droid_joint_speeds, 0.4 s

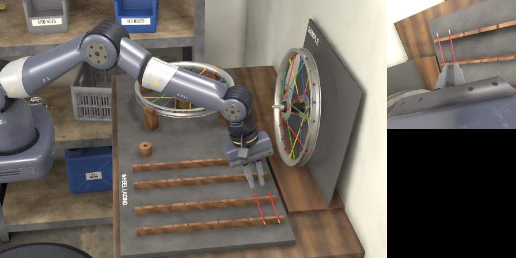R joints 27 68 35 -1 61 61, 688 -326 101, 23 -13 -96, -97 -5 -23, 14. Torso joints 542. Base. Camera 334 -1432 1036, 14 82 -56, 98 -17 0

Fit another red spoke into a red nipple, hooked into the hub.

[0.10, 0.21, -0.19, 0.03, -0.06, 0.10, 0.87, 0.000, 0.000, 0.000, 0.000]
